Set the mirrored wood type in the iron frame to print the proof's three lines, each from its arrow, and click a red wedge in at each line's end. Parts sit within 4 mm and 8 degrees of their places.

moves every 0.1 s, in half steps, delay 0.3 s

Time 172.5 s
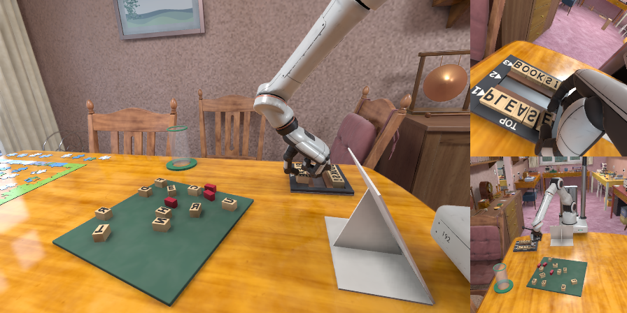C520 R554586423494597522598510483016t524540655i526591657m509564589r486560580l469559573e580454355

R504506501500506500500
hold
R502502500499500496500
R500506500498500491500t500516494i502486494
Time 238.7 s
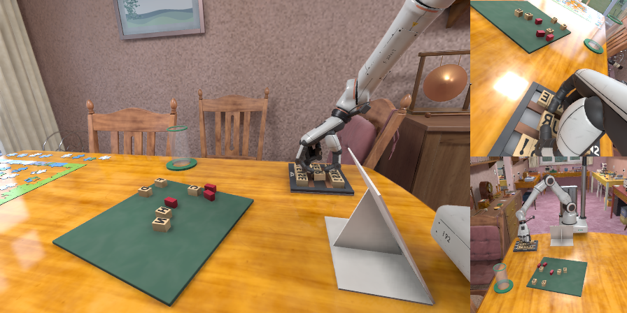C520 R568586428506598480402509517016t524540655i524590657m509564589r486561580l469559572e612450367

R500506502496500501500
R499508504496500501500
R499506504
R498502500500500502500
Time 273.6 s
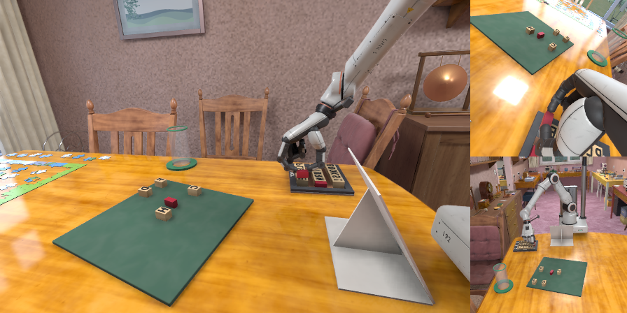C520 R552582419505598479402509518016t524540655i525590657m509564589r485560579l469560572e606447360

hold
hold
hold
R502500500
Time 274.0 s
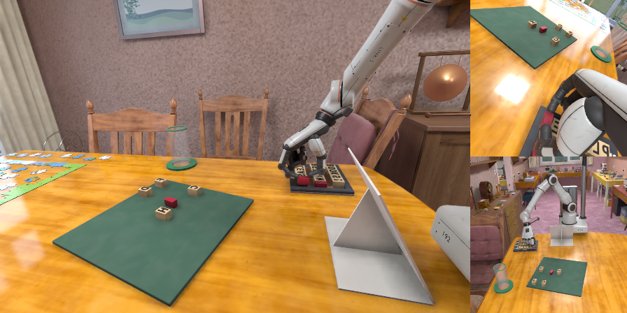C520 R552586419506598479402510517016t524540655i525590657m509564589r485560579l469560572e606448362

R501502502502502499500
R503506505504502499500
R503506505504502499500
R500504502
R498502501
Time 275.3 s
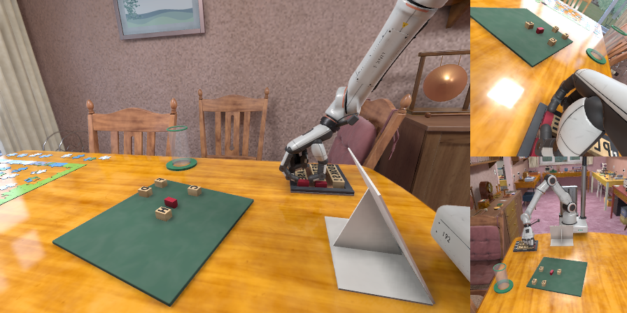C520 R553589420498598482402502519016t524540655i525590657m509564589r485560579l469560572e607449365

Rt502510496i501491496
R502498499t500502499i500498499
Rt500499500i500501500
Rt499498500i500502500
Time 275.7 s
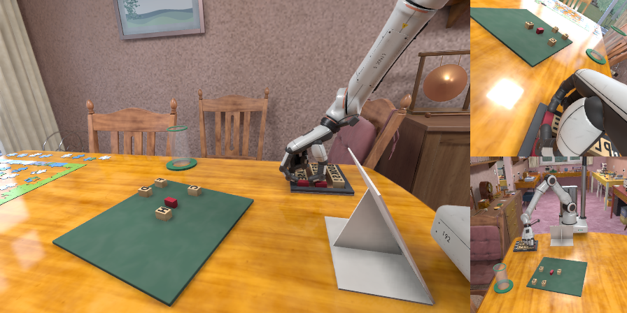C520 R553589420498598482402502519016t524540655i525590657m509564589r485560579l469560572e607449365

Rt500497500i500503500
R500496498t500496500i500503500
R500492500501498502500t500498500i500504500m500499503r500499502l500499502
R502488500501496502500i499502500m500499508r501496504l500500504
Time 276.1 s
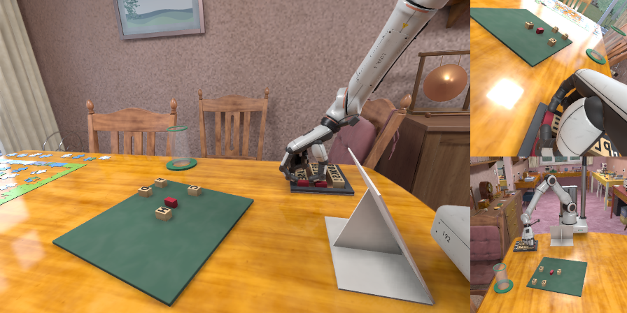C520 R553589420498598482402502519019t524538655i525593657m509564589r485560579l469560572e607449365

R504490501501496502500t500501500m500499508r500498508l500498505
Rm500500509r500499506l502497508
R500498498500500500500m500499508r500500504l501497506
R499500498m500499507r500500503l500500503
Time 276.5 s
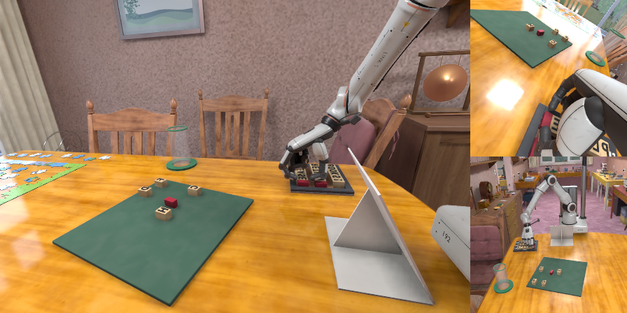C520 R553588421497599483401500517021t524537655i524595657m509563597r486557586l468558577e608449364

Rt500503500i500497500r500500506l501499504
Rt500509500i501491500l501499503
Rt500512500i501488500
Ri501489500
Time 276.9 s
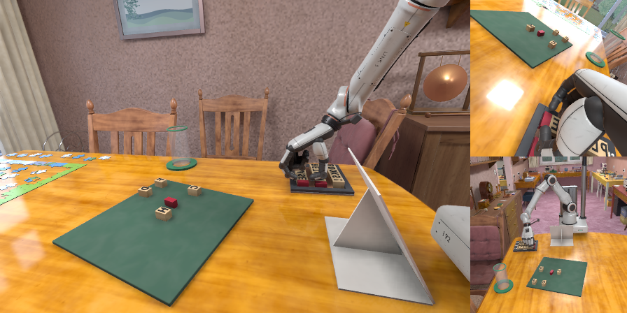C520 R553588421497599483401500517019t524538655i524595657m509562605r486557590l469556583e608449364

Rt500506500i500494500
Rt500501500i500499500
R500500498t500498498i501495498m500500499r500500499l500500499
R500508498t500499499i500498499m500500501r500500501l501500500
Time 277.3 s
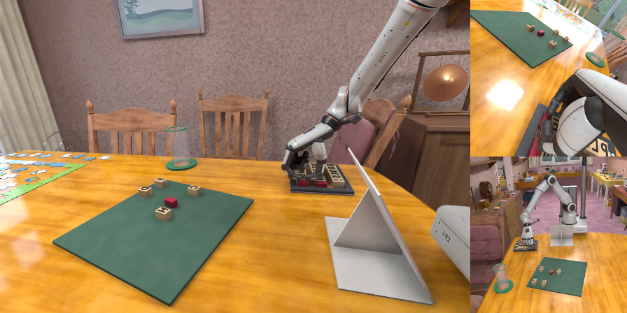C520 R553588421497599483401500517001t524550655i525582657m509562605r486557594l470555585e608449364

R500516498m500500501r500500501
R500518498t501507498i501496498m500500498r500500498l500500498
R502522499t501509498i501493497m500499495r500500496l501500496
R503528497t501508498i501493497r500500496
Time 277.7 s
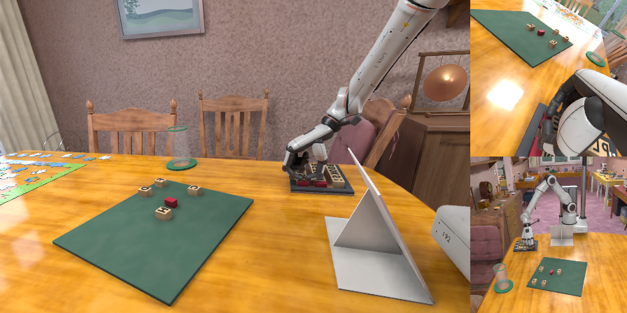C520 R553589421497599483401500517000t524550653i526580655m509561605r486557594l470555585e607450365

R501530496i500497500m500500495r500500496l501501496
Rt500502501i500499501m500500495r500500496l501501496
R501528494i500500502r500500496
Rt500501502m500500496r500501496l500501497
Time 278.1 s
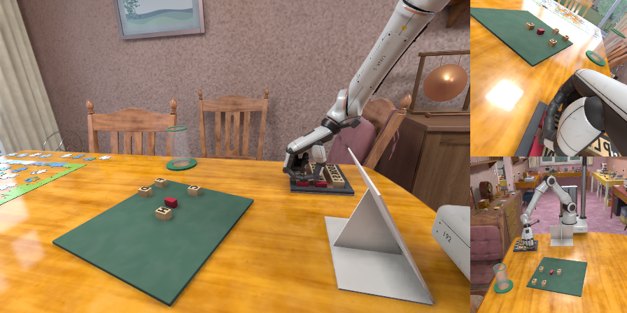C520 R553590421497599483402500517000t526556650i527574651m509561600r486557589l470556580e607450367

Ri499501503m500500496r500501496l500501497
R501524494t499501503
R501512494t499499503i499504503m500500501r500500501l501499501
R501500494t499495504i498508504m500498505r500499503l501499505
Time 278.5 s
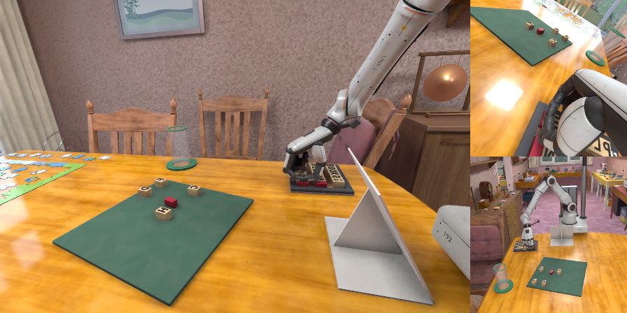C520 R553590421497599484402500518000t526556650i528574651m510561594r486557584l470557576e607451366

R501490496t499491504i498511504m499500510r499500508l500499505
R501484496t499491504i498510504
R500486498t499494502i499506502r499501505l500499502
Rt500498501i500501501m500501503r500500503l500500502
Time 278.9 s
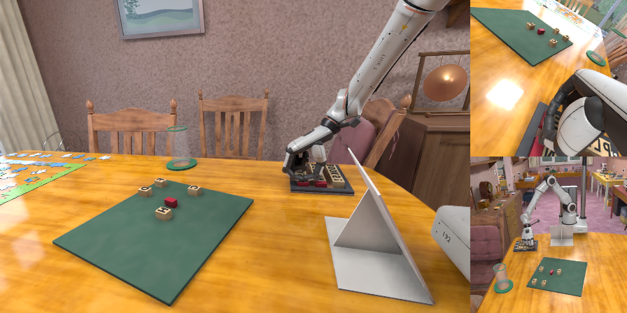C520 R553589421497599483401500517000t525550654i526583655m509560601r486557589l470556580e607450365

Rm500501503r500500503l500500502
Rt500501500i500499500l501500503
Rt500499500i500502500l501500502
Rt500493500i499507500l501500502
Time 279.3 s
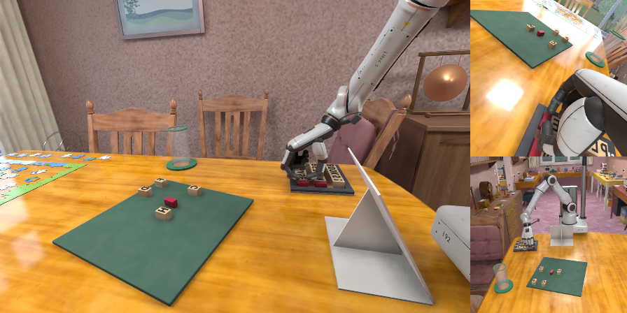C520 R553588421497599483401500517005t524547655i525586657m509561604r486557593l469556582e608449364

Rt500490500i499509499
R500504498
R500508498
R500508498
R502508499
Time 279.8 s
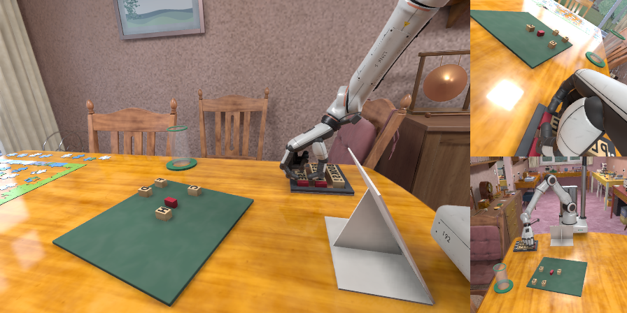C520 R553588421497599483401500517017t524540655i525594656m509562606r486557594l470556585e607449365

hold
hold
Rt499500500
hold
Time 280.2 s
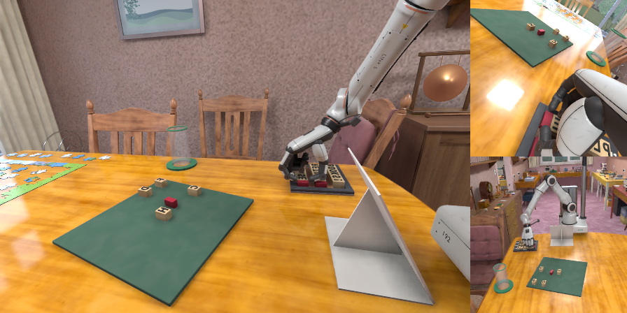C520 R553590421497598483401500517020t524538655i524595656m509562606r486557594l470556585e607450366

Rt500505500i500498500
Ri500495500
hold
Rt500502500i500495500
Rt500500499i501497499m500500499r500500499l500500499
Rt500501498m500500497r500500497l500500498
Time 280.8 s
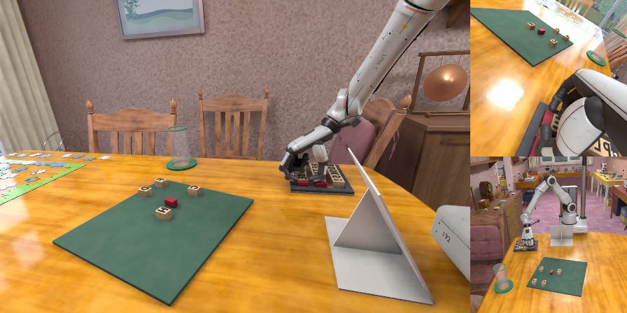C520 R553590421498599483401500517014t524542654i524593656m509562606r486557594l470556585e607450366

Rt500504498i501495498m500500496r500500496l500500497
R500496498m500500496r500500496l501501496
R500494498t500505499i500494498m500500496r500501496
R500494498t501506499i501493498m500500497r500501497l501501497
Rt501507498i501492497m500500497r500501497l500500498
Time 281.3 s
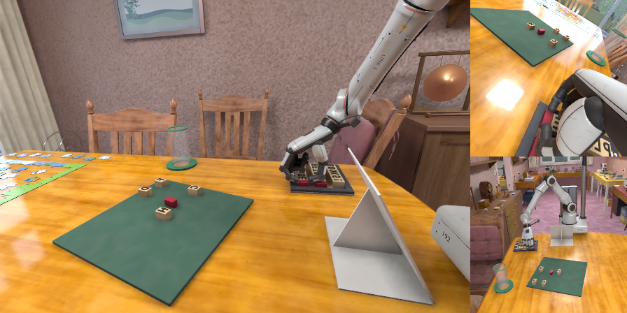C520 R553590421497599483401500517014t524541654i525592657m509562601r486557590l470556581e607450366

Rt501508497
Ri501491496m500501498r500501498l500500499
Rt501507498i501493497
Rt500502499i500498499m500500501r499500500
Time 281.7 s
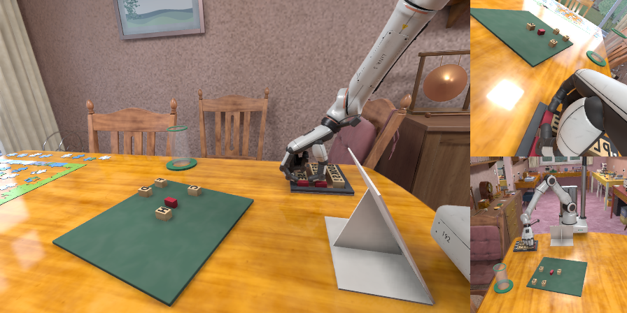C520 R553589421498599483401500517014t524542655i524592657m509562597r486558586l469557578e607450365

Rt500499500i500501500r500499501l500500501
R500496498t500498500i500502500
R500496498t500497500i500503500
Rt500496500i500504500m500500502r500500502l501499502
R500496498m500500505r500500503l501499503
R500486498i500501499m500500506l501499504
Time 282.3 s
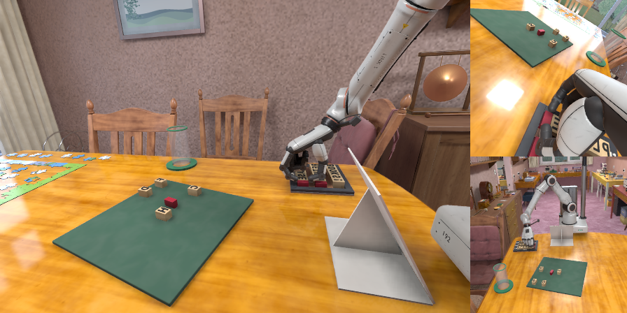C520 R553589421497599483401500517017t524539655i524594657m509562598r486557587l469557579e607450365

R499474498r500500503
R486462499500502500500m500500502r500500503l500500502
R469454501500506500500m500500501r500500503l500500502
R440460502500510500500m500500501
